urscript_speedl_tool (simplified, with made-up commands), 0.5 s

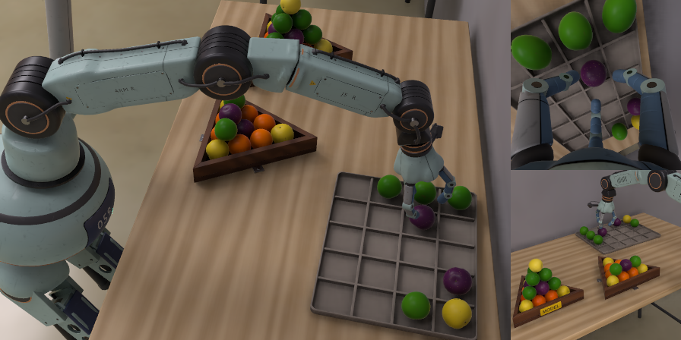R 345 1027 963, 24 97 -1, 42 -12 -90, 57, tips 0 -36 146, 32 18 147, -32 19 147. Base. Camera 1113, 0 70 71, 100 0 0

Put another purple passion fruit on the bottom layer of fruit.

speedl(in_tool([-0.004, -0.003, 0.048, 0.00, 0.00, 0.00]), a=5)
rq_move(154)
set_thumb([0.000, 0.000, 0.000])
set_index([0.000, 0.000, 0.000])
set_middle([0.000, 0.000, 0.000])
set_base([0.000, 0.000, 0.000])
